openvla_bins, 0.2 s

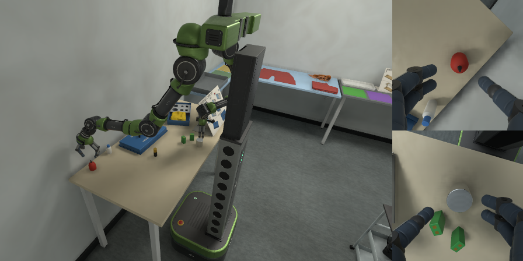R 40 20 1587, -6 83 56, -9 55 -83, 65, tips 0 -42 145, 12 41 146, -12 40 147. L -647 146 1311, -5 83 56, -99 2 -13, 57, tips 0 38 145, 12 -37 147, -12 -37 147. Base. Camera 1014, 6 -83 -56

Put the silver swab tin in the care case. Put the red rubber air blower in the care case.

127 130 129 128 128 128 132 128 128 128 128 128 128 128 128 128 127 131 131 128 130 129 117 128 128 128 128 128 128 128 128 128 128 128 128
